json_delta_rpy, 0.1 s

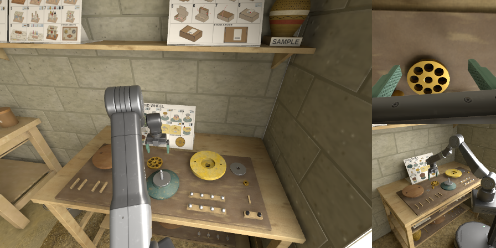R 607 -271 74, 1 0 -100, -54 -84 -1, 110. Base. Camera -92 -47 730, 72 -44 -54, -52 -85 0

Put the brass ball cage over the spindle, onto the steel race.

{"arm": {"position": {"x": -6.2, "y": 8.2, "z": -2.0}}}
